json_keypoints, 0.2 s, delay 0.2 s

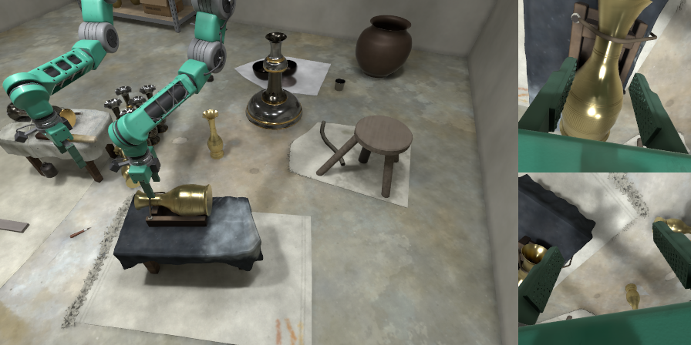R 474 40 504, 0 0 -100, 0 -100 0, 104. L 370 290 419, 0 0 -100, -80 -60 0, 60. Base. Camera 638 945 1168, -53 -41 -74, -60 80 -1
{"right": {"points": [474.5, 39.7, 624.1, 474.5, 101.7, 504.1, 474.5, -22.3, 504.1]}, "left": {"points": [369.9, 290.1, 539.2, 337.9, 265.9, 419.3, 401.5, 314.0, 419.2]}, "base": [0.0, 0.0, 0.000]}

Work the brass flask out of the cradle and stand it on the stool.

{"right": {"points": [474.5, 39.6, 624.1, 474.5, 101.6, 504.1, 474.5, -22.4, 504.1]}, "left": {"points": [370.4, 284.5, 479.4, 338.5, 260.6, 359.4, 402.6, 308.1, 359.5]}}
